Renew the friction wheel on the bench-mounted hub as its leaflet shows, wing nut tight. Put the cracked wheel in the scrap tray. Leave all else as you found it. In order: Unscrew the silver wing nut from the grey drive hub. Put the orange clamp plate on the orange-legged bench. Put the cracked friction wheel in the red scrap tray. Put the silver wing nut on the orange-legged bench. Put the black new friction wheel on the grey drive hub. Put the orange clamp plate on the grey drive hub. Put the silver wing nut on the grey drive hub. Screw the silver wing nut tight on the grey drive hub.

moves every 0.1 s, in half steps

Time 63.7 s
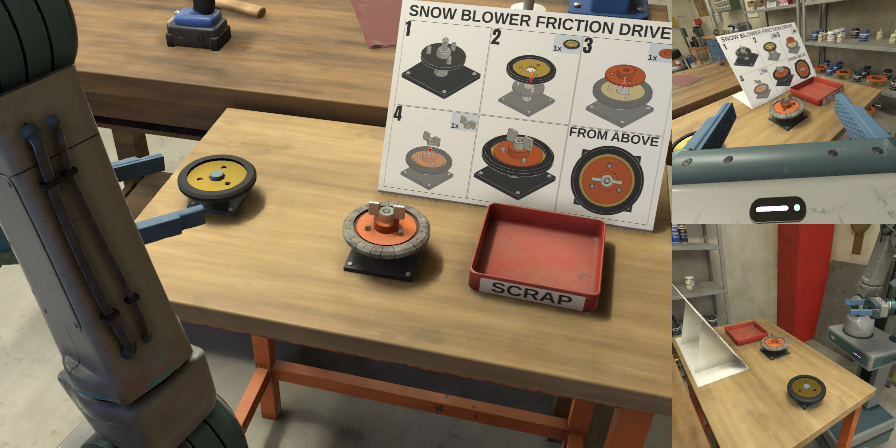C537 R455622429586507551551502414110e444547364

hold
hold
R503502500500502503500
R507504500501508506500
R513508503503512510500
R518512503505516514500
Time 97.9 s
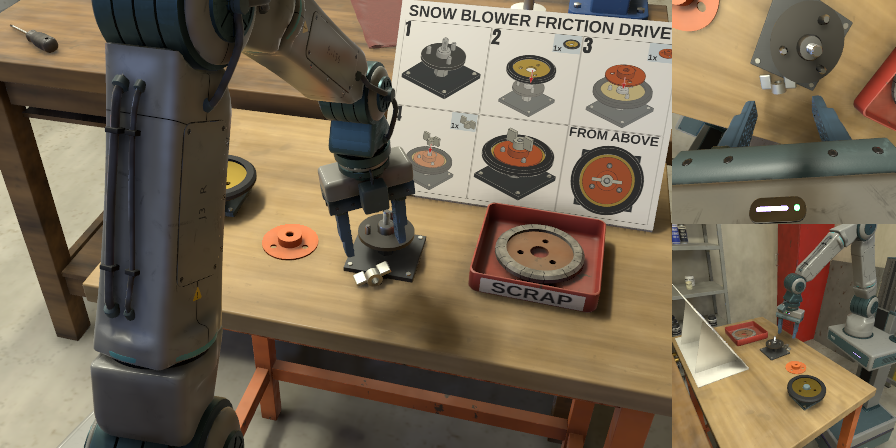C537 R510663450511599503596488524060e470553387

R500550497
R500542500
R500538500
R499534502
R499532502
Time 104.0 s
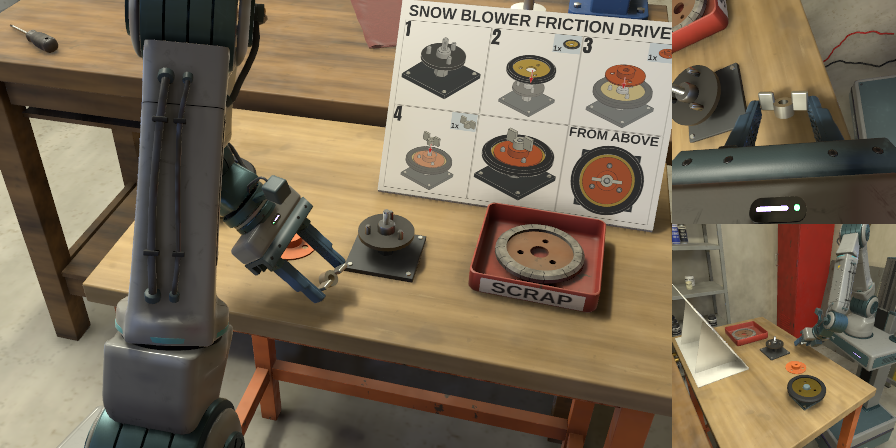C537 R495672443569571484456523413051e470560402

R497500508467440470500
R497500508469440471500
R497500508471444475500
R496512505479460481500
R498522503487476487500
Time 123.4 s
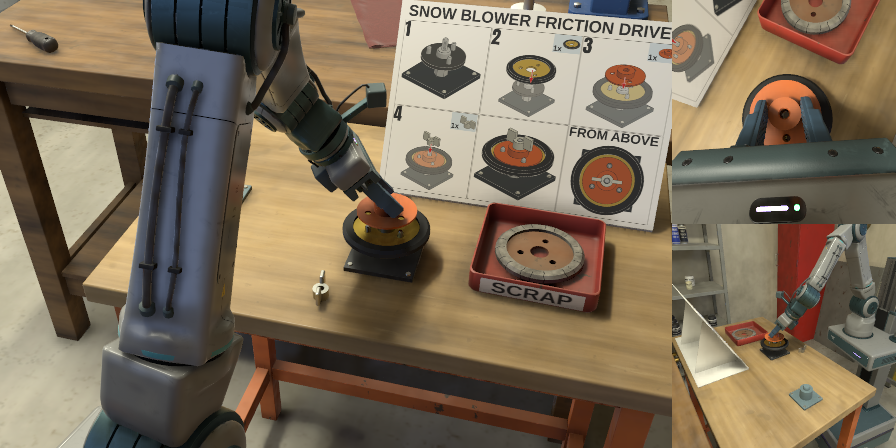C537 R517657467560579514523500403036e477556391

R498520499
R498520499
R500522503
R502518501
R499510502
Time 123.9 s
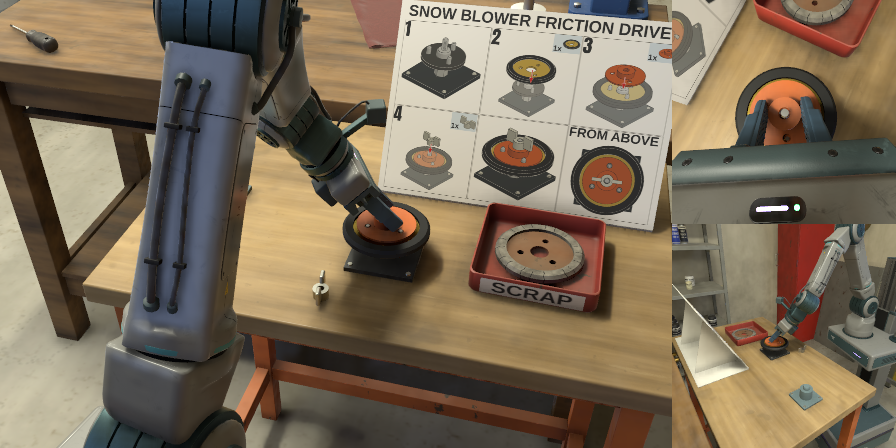C537 R517663467560579514523500403036e478557395

hold
hold
hold
R499500502502500501514
hold
hold
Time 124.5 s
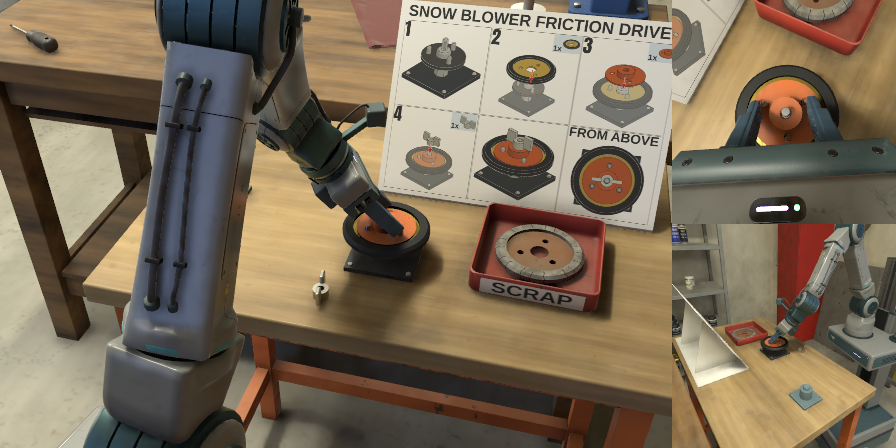C537 R517664467560579514523500403050e478558395

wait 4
R501500498
hold
hold
hold
R500478500500500500514
R498454496499500502500
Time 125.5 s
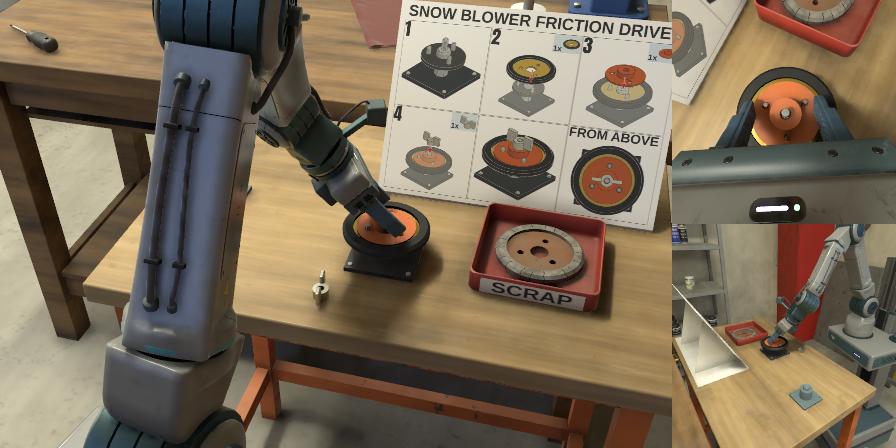C537 R517662467560579514523500403064e478557394

R482442481499508514500
R461448465498516532500
R440472449498522546500
R428498440497526556500
R421514435495530562500
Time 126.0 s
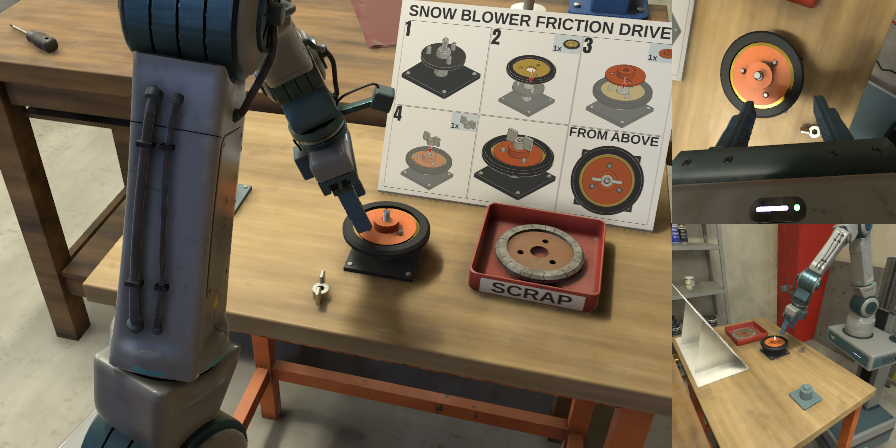C537 R506653457536593506508504400064e476551380

R422520438495530559500
R436538451496524548500
R454558465498516536500
R476560482499510522500
R490546493
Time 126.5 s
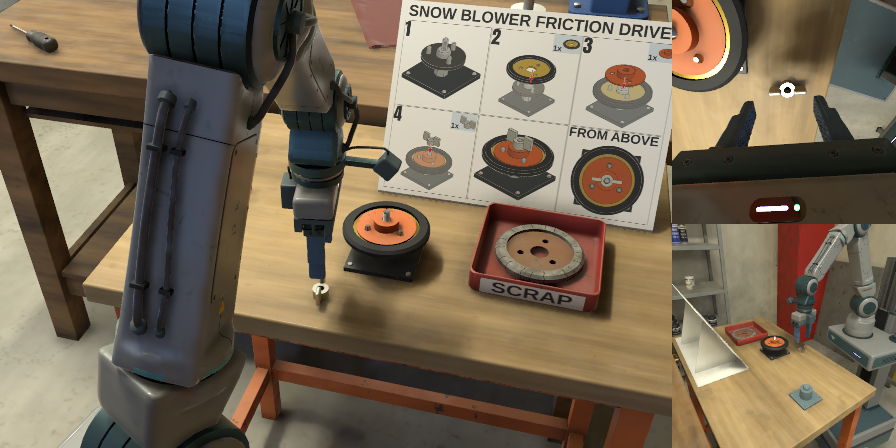C537 R492665446500600501488501401064e480551378

R497524498
hold
hold
hold
R501514498500502500500
R502530497500504500500
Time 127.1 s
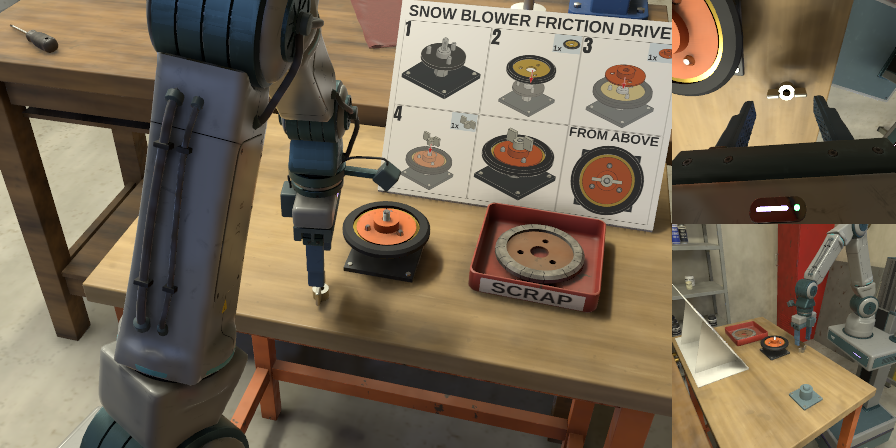C537 R492667446500600501488501401064e481552380

R501538496
R500534497500502500500
R500528500
R500524500
R500516500
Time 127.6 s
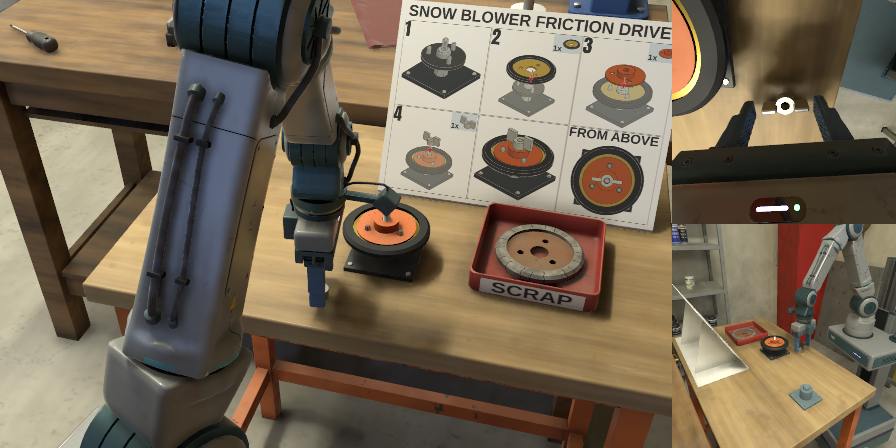C537 R492676445499600500486500401064e484554385

hold
hold
R500500500500500500476
hold
hold
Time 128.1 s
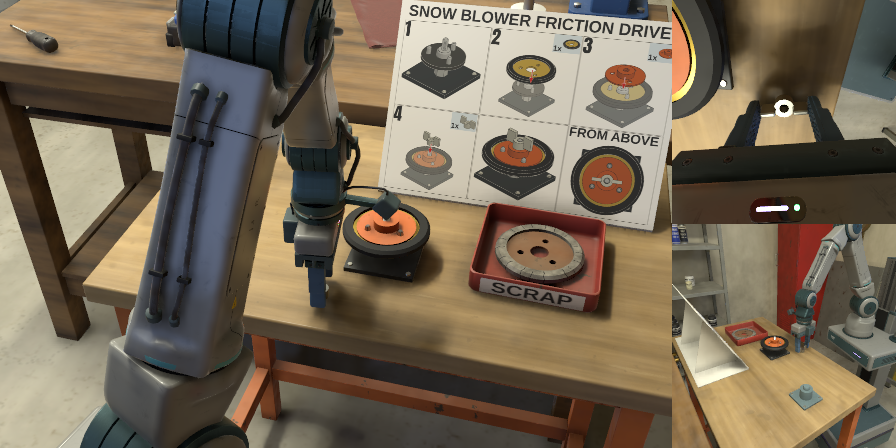C537 R492677445499600501486500401051e485555385

hold
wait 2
R500474500
R500444500
R502416501
R508404506500502500500
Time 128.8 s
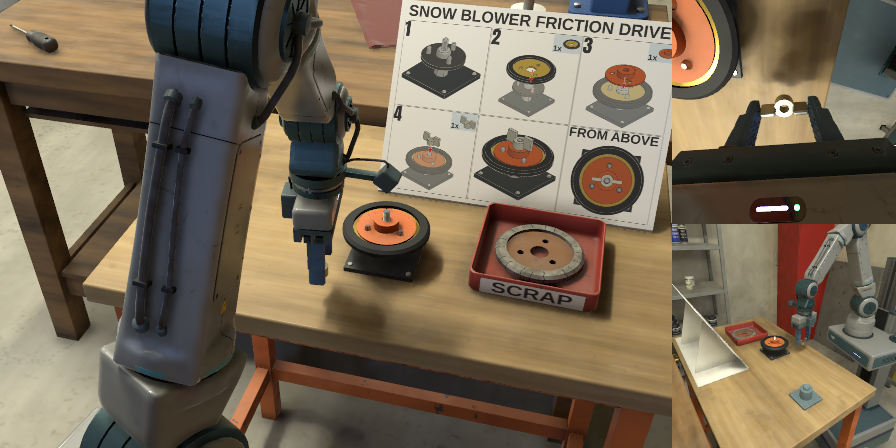C537 R492665445500600501486501401051e481552379

R526412525500510500500
R547432544499516502500
R568464562499522502500
R578486570500524500500
R573500569500524500500
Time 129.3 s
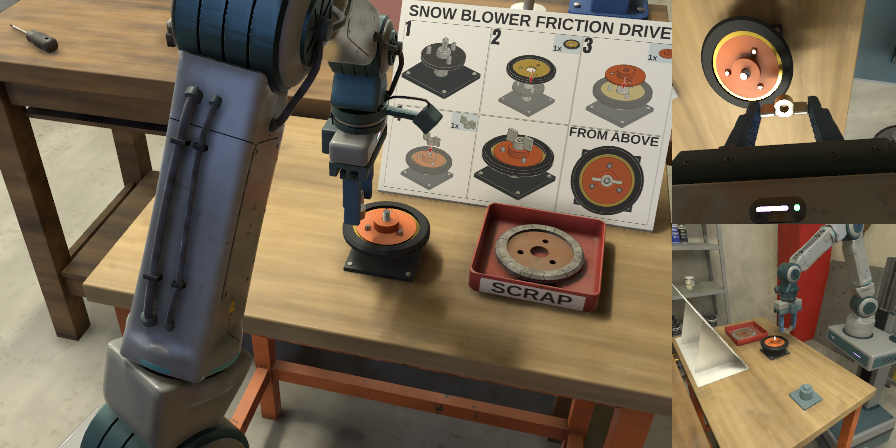C537 R505652457499600500471500404051e484553382

R567504561500522500500
R547512544501516498500
R527520523501508498500
R508516509
hold
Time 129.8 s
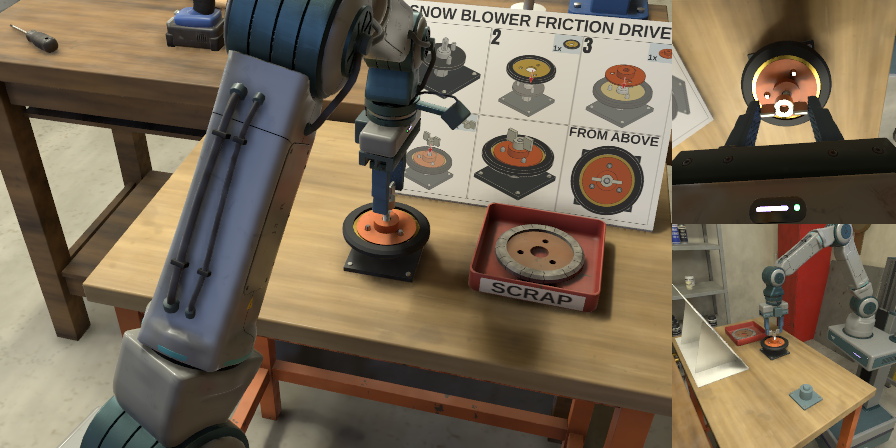C537 R516656467499600500460500408051e492560391

hold
hold
hold
R501502498
R501506496
R501510496
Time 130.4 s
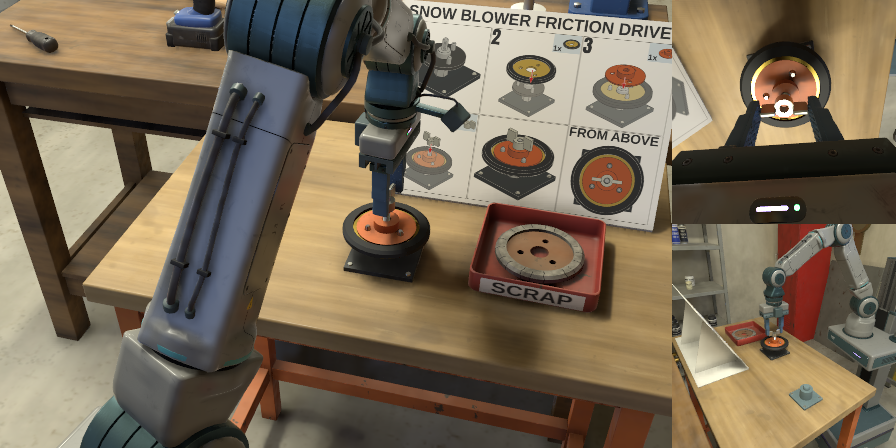C537 R516656466500600501460500408051e492560391

R500510497
R501510498
R500512500
R500516500
R500520500
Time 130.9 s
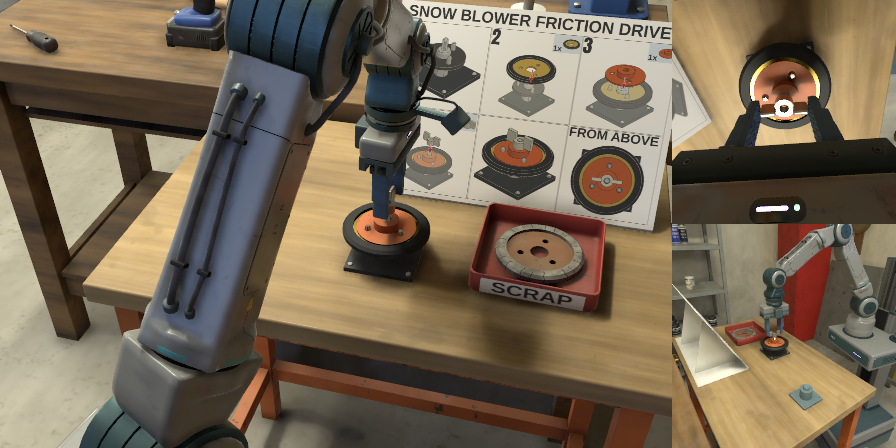C537 R516657466500600501460501408051e492560391

R502500501
R500500500
hold
hold
hold
hold
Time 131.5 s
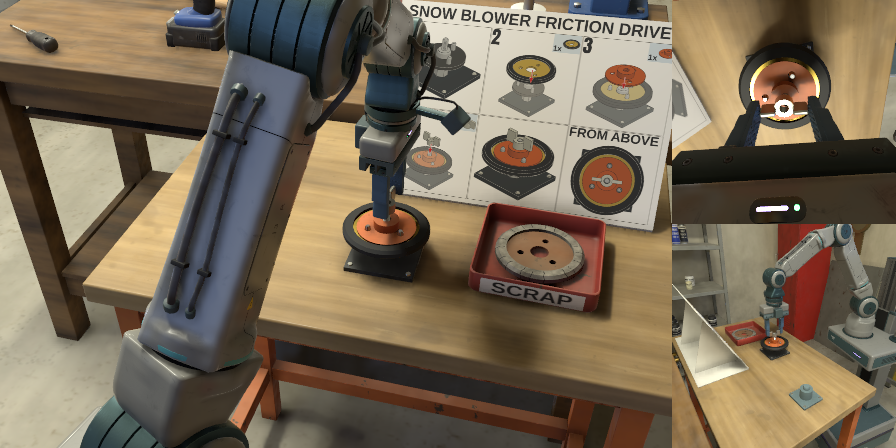C537 R516657466500600501460500408051e492560391

hold
R500504500
R500506500
R498510499
R498514499
R498518499
R498520499
R502500501500500500500
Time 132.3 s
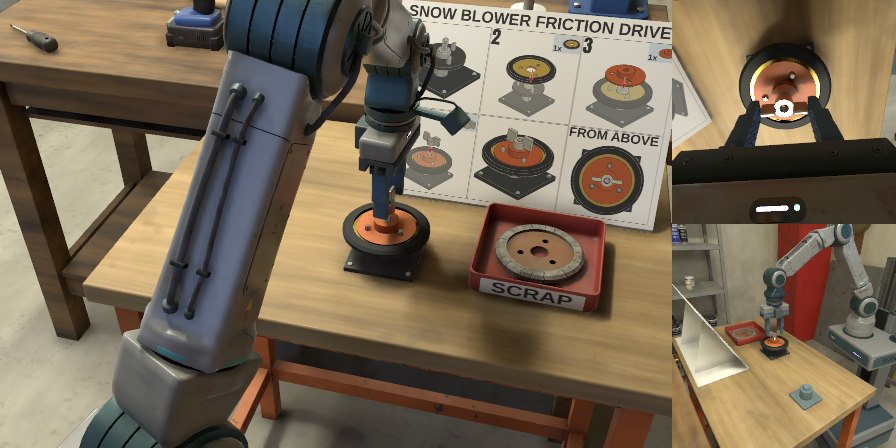C537 R516657466500600501460501408051e492560391

R500500500
hold
hold
hold
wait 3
R501502498499502502500
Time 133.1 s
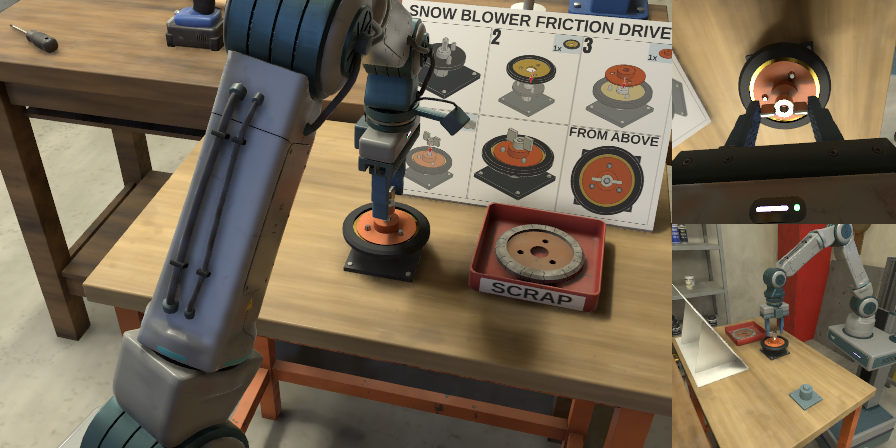C537 R515657466500600501460501408051e492560391

hold
R503502500500500500500
hold
R503502500
hold
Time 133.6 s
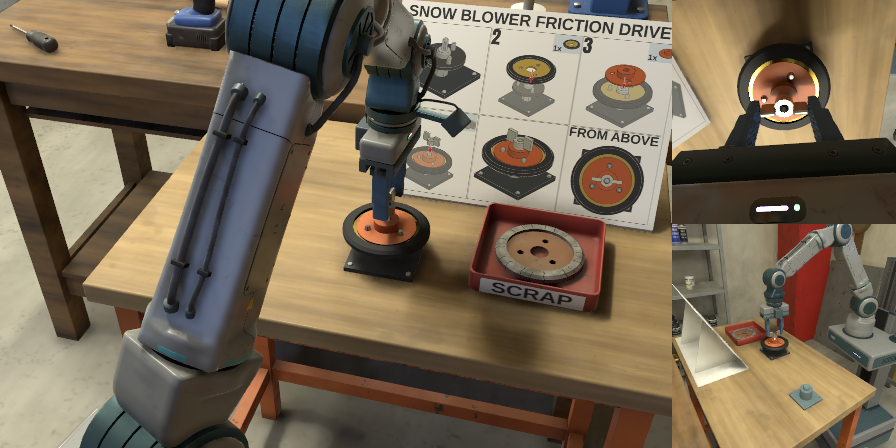C537 R516658466499600501460500408051e492560391

R502504501
R502506501
R502510501
R502508501
R502506501
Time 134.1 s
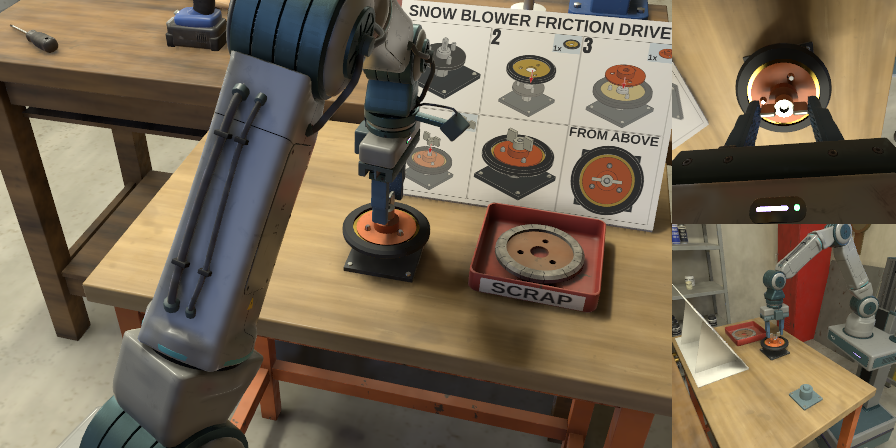C537 R515659466499600500460500408051e493560391

hold
hold
R502500501500500500500
hold
hold
hold
R500500500
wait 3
R500500500500500500513
hold
hold
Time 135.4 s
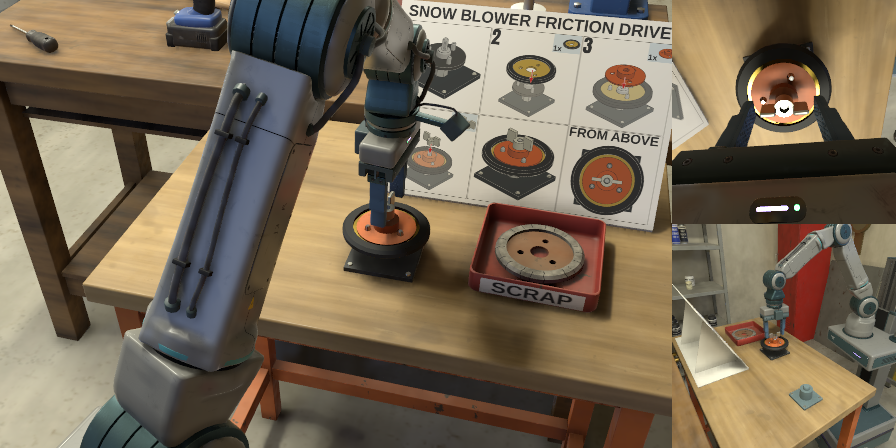C537 R515659466499600500460500408064e493560391

hold
R496498502
R482492507498500499500
R468486506
R467488490
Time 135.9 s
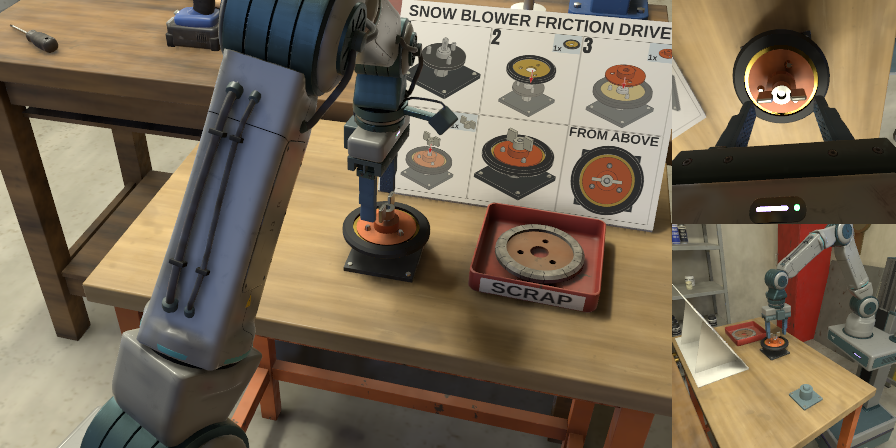C537 R511657466500600500460500408064e491560391

R482496474
R513500477500496500500
R536500490500492500500
R545502487499490502500
R541502473500492500500
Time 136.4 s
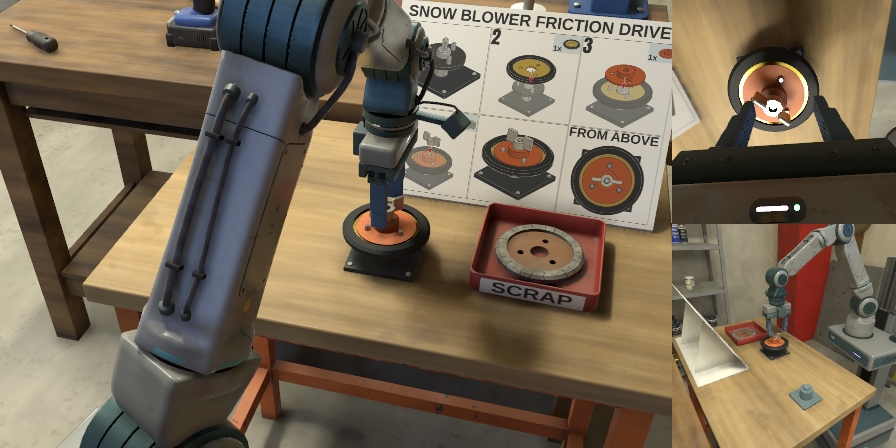C537 R515657462500600499465499406064e491558388

R526500462500492500500
R510498457500490500500
R494500458500490500500
R479500461498490499500
R465500473498490499500
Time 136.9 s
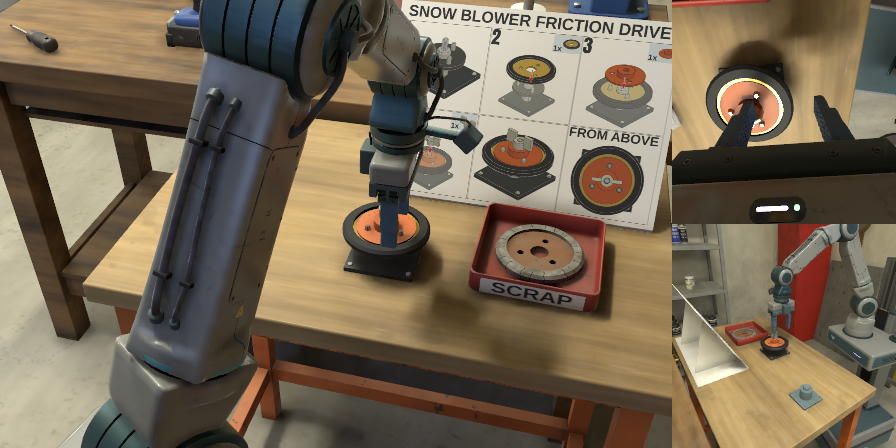C537 R516657452500600500473500404064e489555382

R460500490500490500500
R460500507499490502500
R463500522499490502500
R475500536499488502500
R490500543500488500500
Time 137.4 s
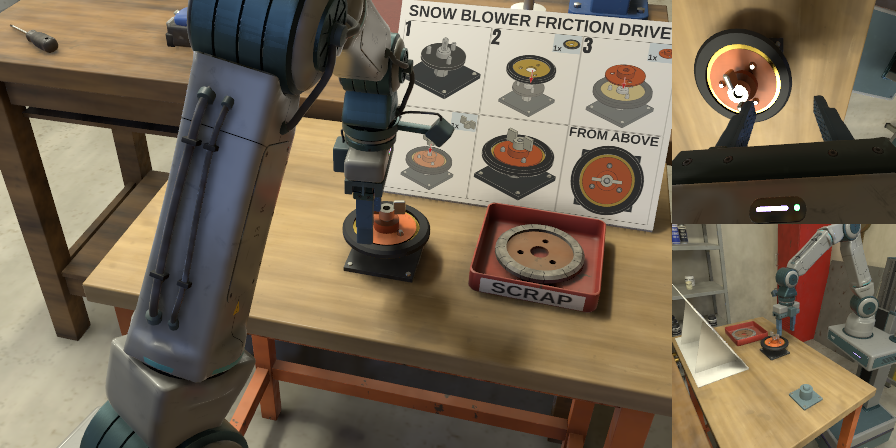C537 R509657454500600499481499402064e487555383

R507500543500490500500
R521502541502490501500
R537502531502490501500
R547500514503490500500
R548500494501490498500
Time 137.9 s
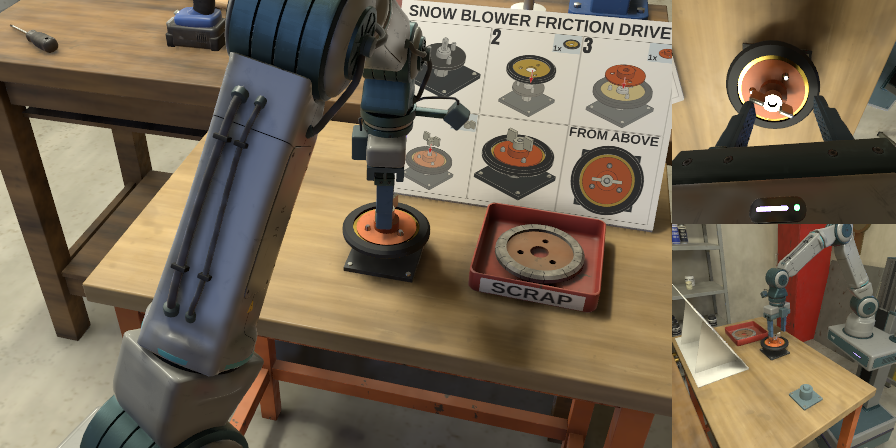C537 R514657463500600499490499400064e493559388

R544500478500492500500
R533500467500492500500
R517500458500492500500
R498500456500490500500
R485500461500490500500
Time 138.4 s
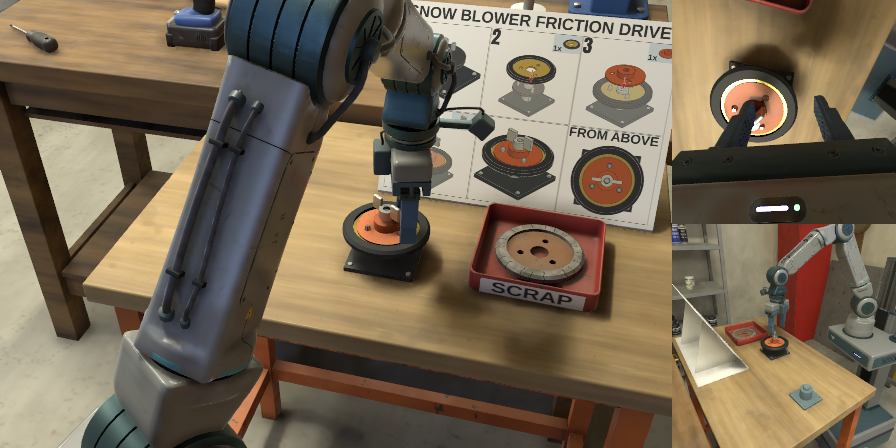C537 R521658454500600500499500400064e494557383

R472500471500490500500
R461500485500490500500
R459500501498490499500
R461500515497490500500
R471500531499490502500
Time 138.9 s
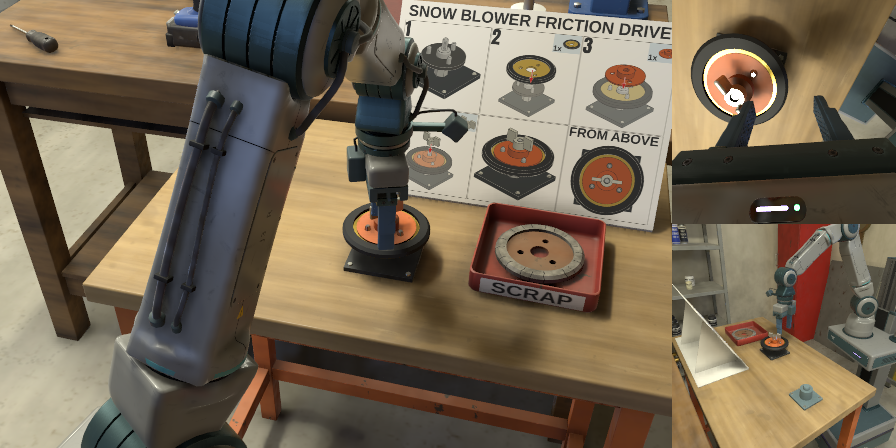C537 R512658453501600499507499400064e489555381

R484500541502490501500
R502500544502490501500
R513500545502488501500
R530502536500488500500
R544502521500490500500
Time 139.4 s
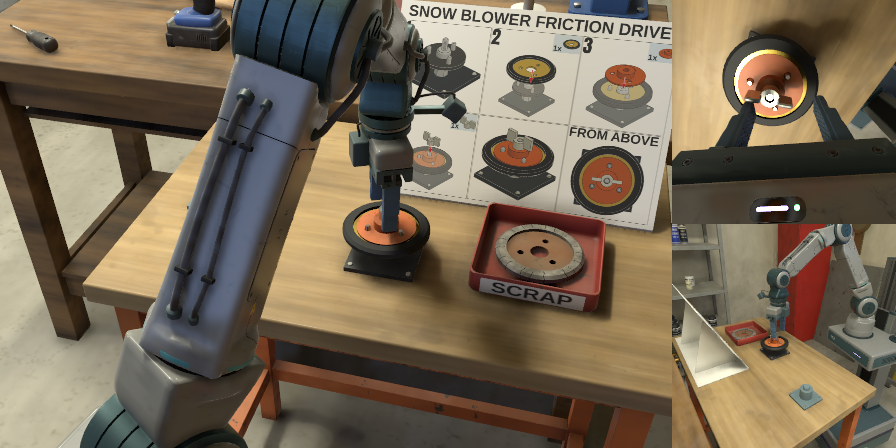C537 R515658462500600499517499402064e494559387

R549500502500492500500
R545500487503492500500
R535500471503490500500
R522500461500490500500
R507500458498492499500
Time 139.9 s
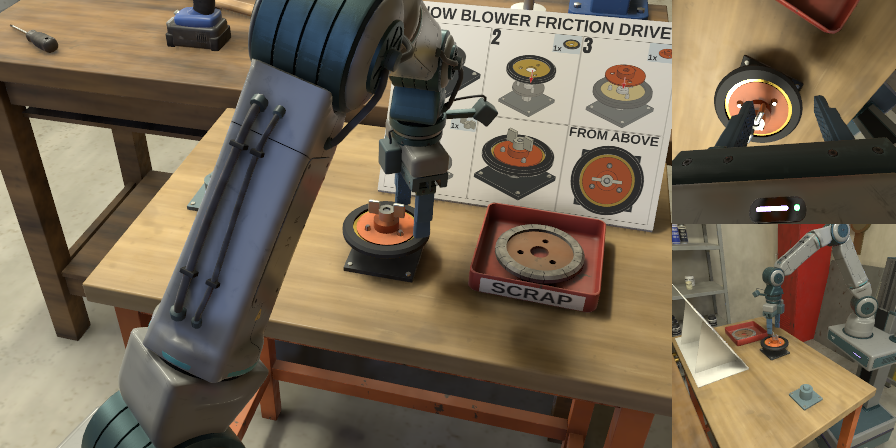C537 R523658457500600500526500403065e497559385

R494500458498492499500
R476500466500490500500
R464500478500490500500
R459500494500490500500
R459500511499490502500
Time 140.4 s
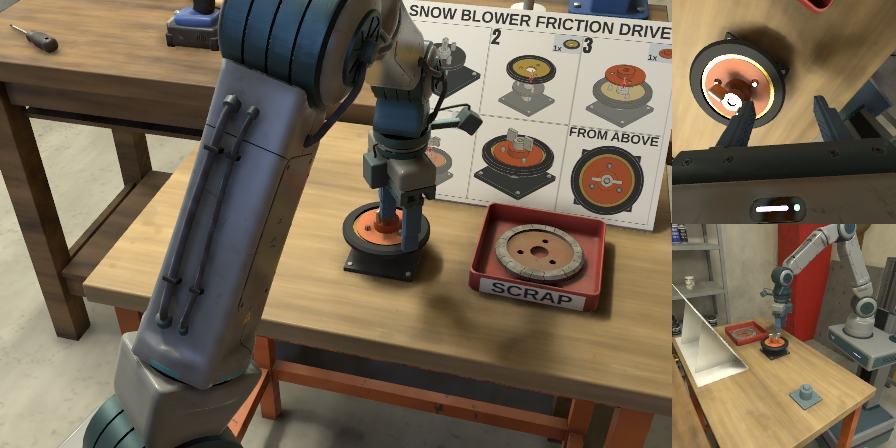C537 R517658451501600500533500406064e493555380

R467500527499490502500
R478500539499488502500
R493500545500488500500
R506500548500488500500
R524500541502490501500
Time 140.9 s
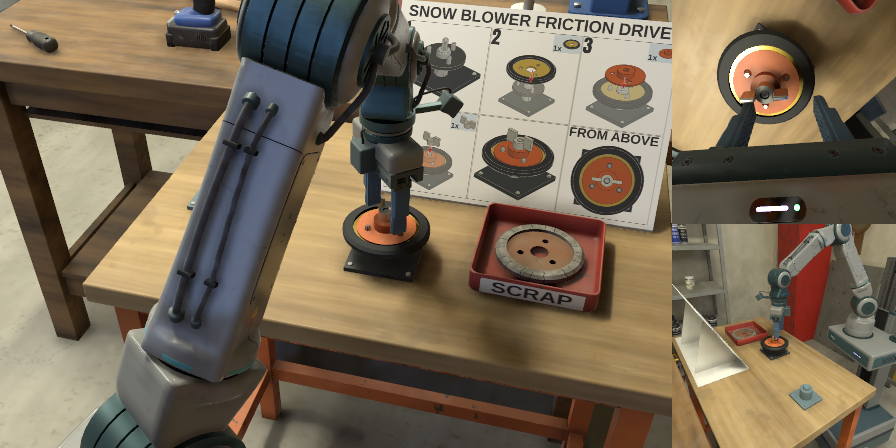C537 R515658461500600498542498409063e495559386

R539502528502492501500
R549502512503492500500
R548502494501490498500
R540498478501490498500
R528500466500492500500
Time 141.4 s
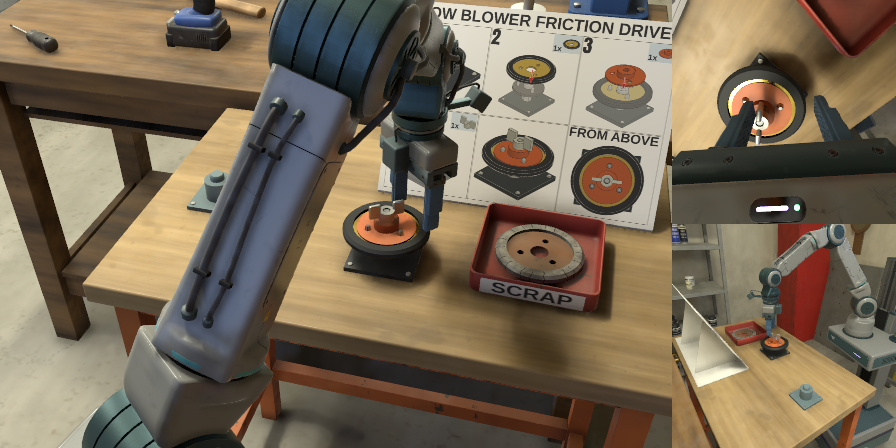C537 R525658461500600500550499413065e501562387

R513500460500492500500
R498500456500490500500
R481500463500490500500
R468500476500490500500
R459500491500490500500
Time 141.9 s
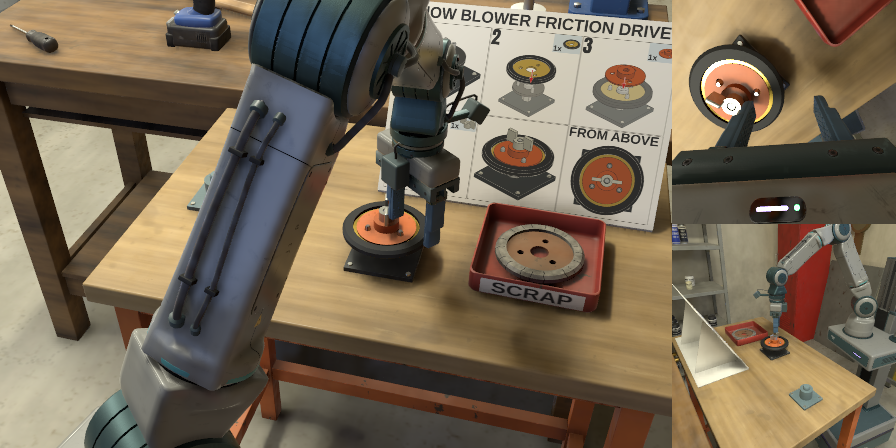C537 R522658453501600500557500418064e498558380

R458500506500490500500
R463500522499490502500
R473500535499490502500
R487500543500490500500
R501500548500490500500
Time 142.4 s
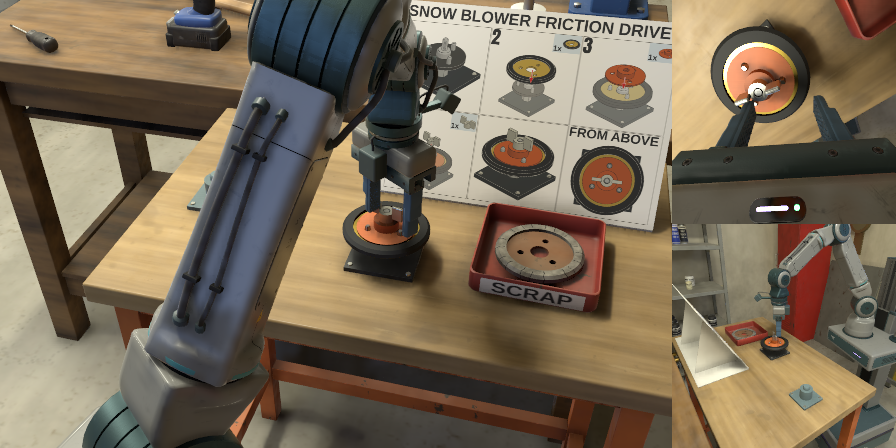C537 R516658459501600499563499423063e497559384

R519500545500490500500
R526502535502490501500
R504502521
R477500510
R475498503
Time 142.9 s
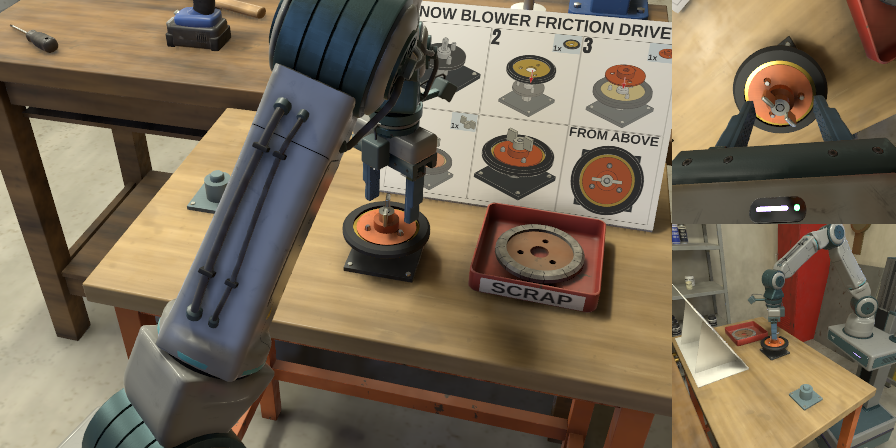C537 R516658466500600500568500426064e500562388

hold
hold
hold
R499500502500500500470
R500500500
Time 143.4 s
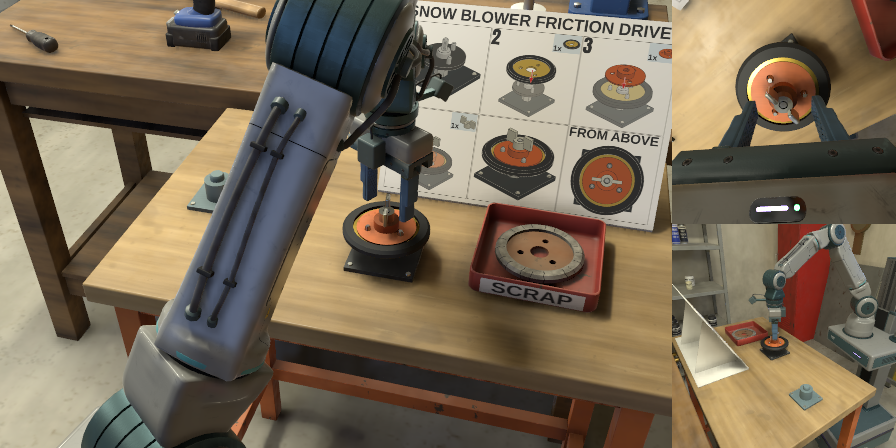C537 R515658466500600500568500426059e500562389

hold
hold
hold
R500500500500510500500
R500500500500524500500
R500500500498534499500
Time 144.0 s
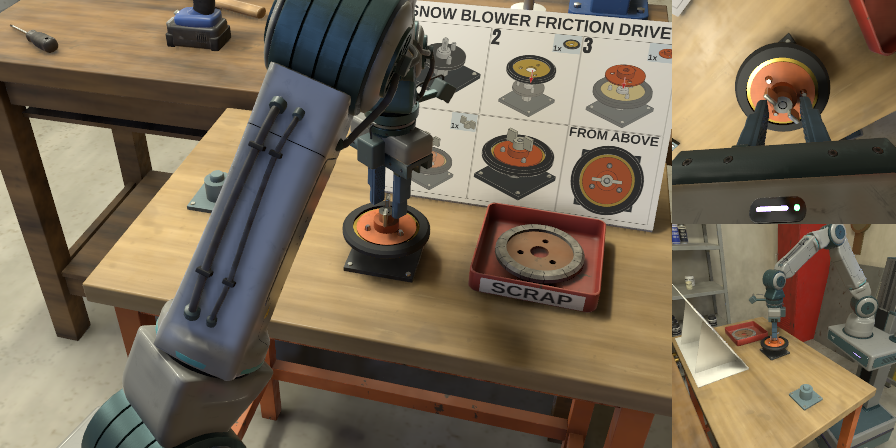C537 R515659466500600500562500421034e499562389

R500500500498536499500
R502500501500538500500
R503500500500538500500
R503500500500538500500
R503500500500538500500
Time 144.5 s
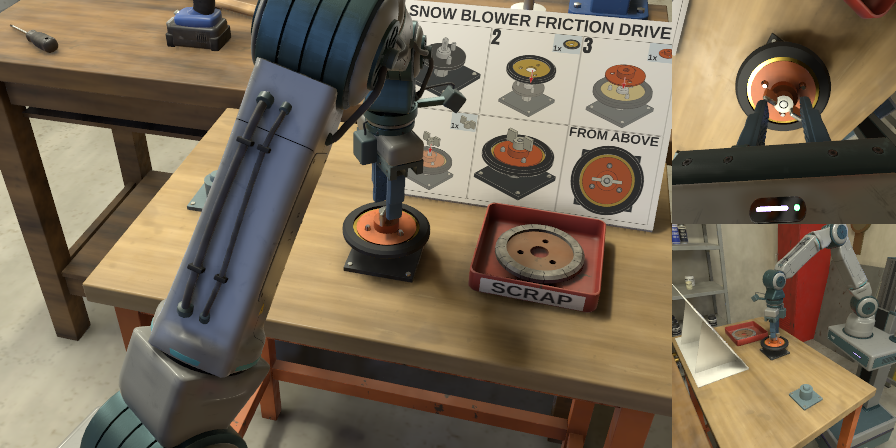C537 R515659466500600499532499405034e497561390

R502500501500538500500
R502500501498538499500
R503500500498538499500
R503500500500538500500
R503500500500538500500
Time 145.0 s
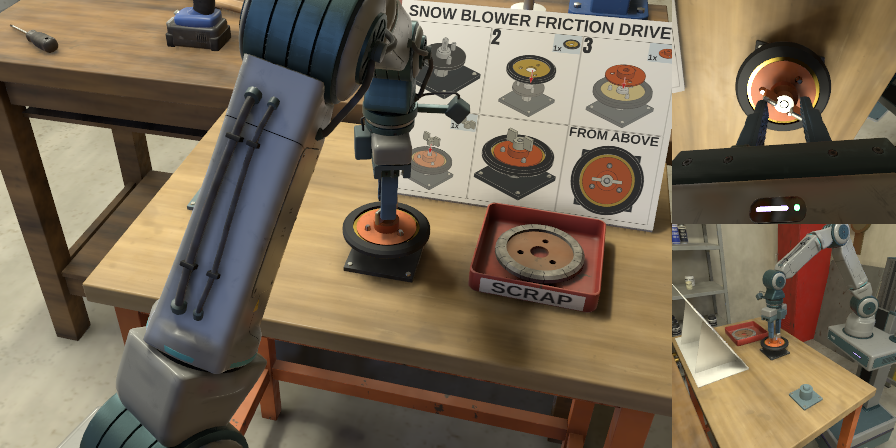C537 R515659466500600499500499400035e495561391

R503500500500538500500
R503500500498538499500
R503500500498540499500
R503500500500536500500
R503500500500526500500
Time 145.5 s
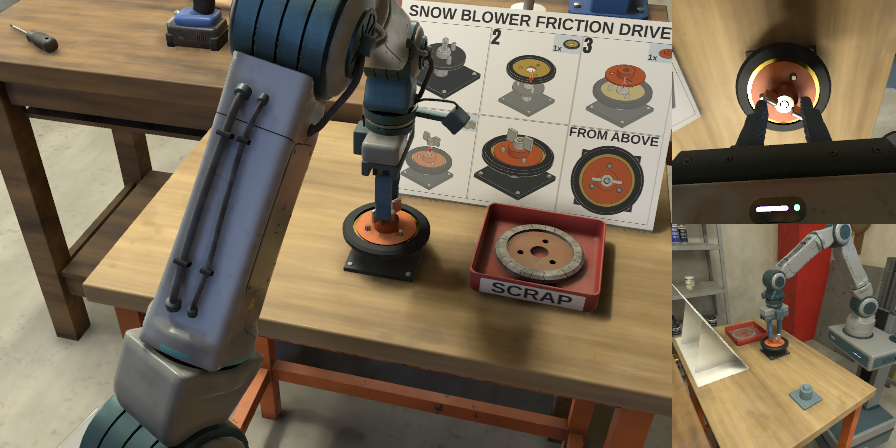C537 R515659466500600499470499405035e493560392

R503500500500520500500
R503500500500518500500
R503500500500518500500
R503500500500520500500
R503500500500520500500
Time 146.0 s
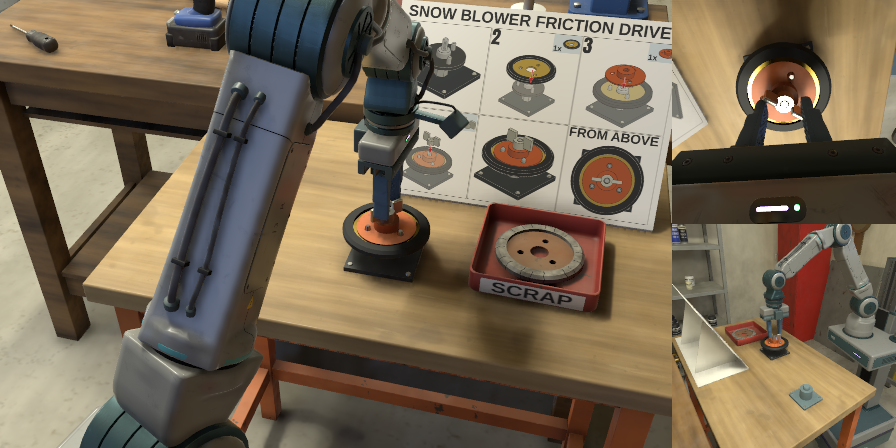C537 R515659466499600499461499408036e492560392

R500500500500500500500
hold
hold
hold
hold
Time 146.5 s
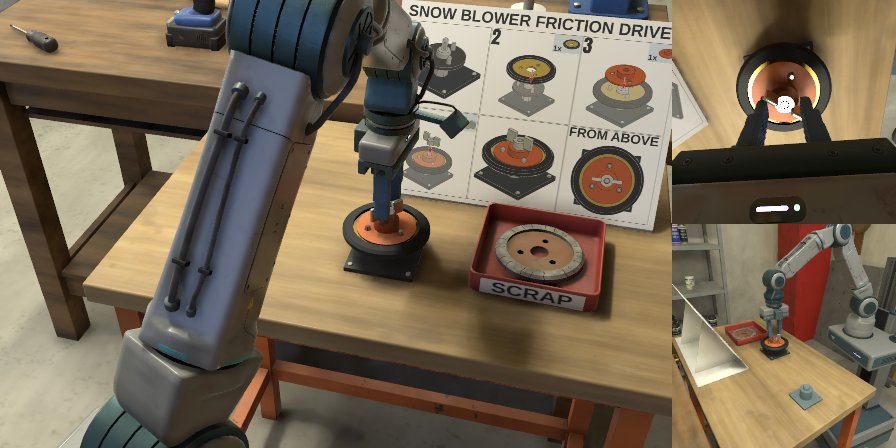C537 R515659466499600499461499408035e492560392

R500500500500502500529
hold
hold
hold
hold
R501486498
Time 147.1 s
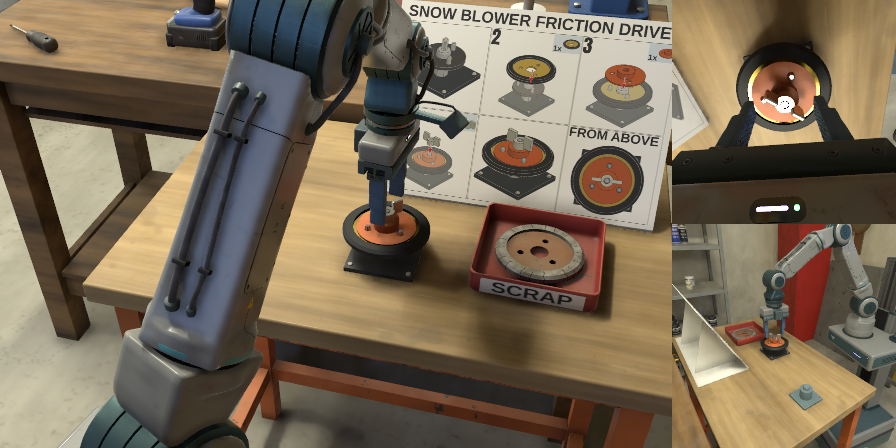C537 R515659466499600499460499408064e492560392

R501462498
R497440490500494493500
R493426477499484482500
R486430462499472469500
R484444448496460459540
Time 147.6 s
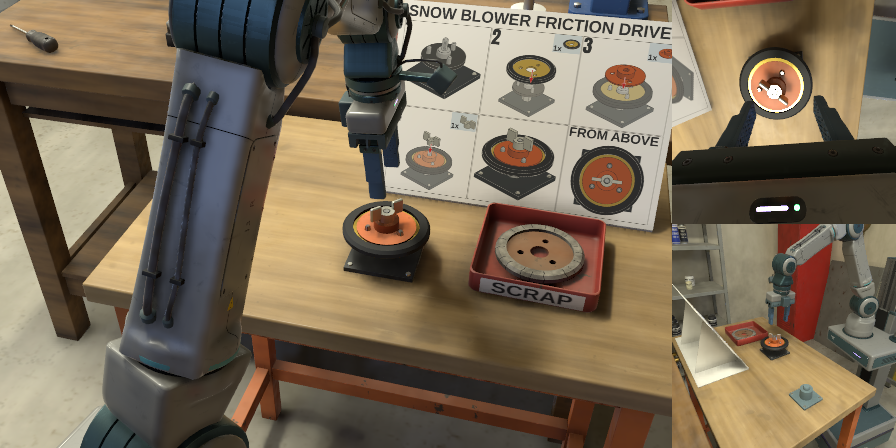C537 R514644461511599500470503405064e484554384

R482456441495456454540
R482460441495454451532
R481460443496456452500
R482460448497458455500
R486466456498466463500
